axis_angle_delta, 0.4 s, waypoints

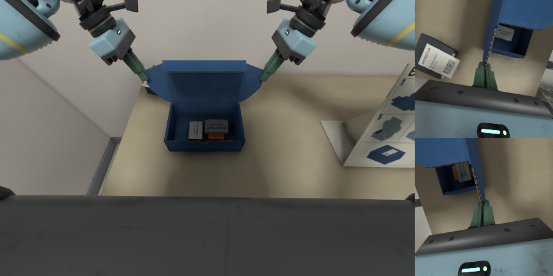R 573 -165 188, -5 35 -93, 100 3 -4, 3. L 569 193 189, -2 -36 -93, -100 -1 3, 2. Base. Head 1 60. Camera 202 1 448, 51 1 -86, 1 -100 0

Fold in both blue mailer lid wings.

right position: -0.4 0.0 0.0; rotation: -0.07 -0.02 -1.00 7.8; gripper: 0.0
left position: -0.4 -0.1 0.0; rotation: 0.06 0.01 1.00 7.8; gripper: 0.3
base: 0.0 0.0 0.0
